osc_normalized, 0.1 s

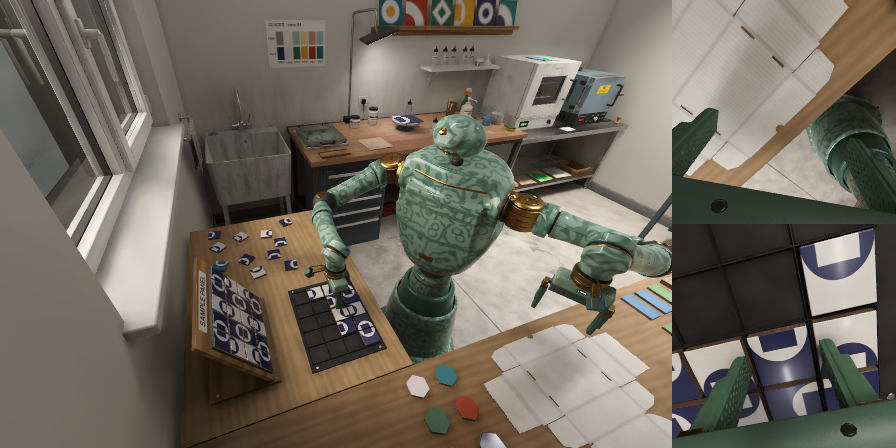R 542 -148 29, -1 0 -100, -51 -86 0, 61. L 346 425 229, 0 0 -100, 0 -100 0, 110. Base. Camera 1080 282 847, -63 -51 -59, -64 77 2

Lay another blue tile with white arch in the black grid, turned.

[-0.038, -0.091, 0.049, 0.000, 0.001, 0.013, -0.10, 0.000, 0.000, 0.000, 0.000, 0.000, 0.000, -1.00, 0.000, 0.000, 0.000]
